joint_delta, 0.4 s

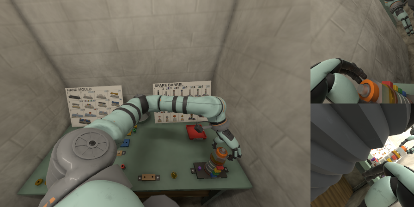R joints -48 20 -5 132 89 -59 -66, 155 -175 12, 24 27 -93, 51 78 36, 81, tips 13 -10 103, 18 89 104, 3 90 105. L joints 63 45 -53 107 111 -78 -1, 416 35 203, 0 0 -100, -1 100 0, 46, tips 13 -10 104, 20 -69 106, 5 -69 105. Torso joints 297. Base. Head 45 36. Camera 91 62 638, 53 57 -63, 70 -71 -5

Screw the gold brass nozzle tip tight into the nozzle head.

Rt500500500 L529514507509533486520492t500492500i500503500m500503500 B500500500 E500500
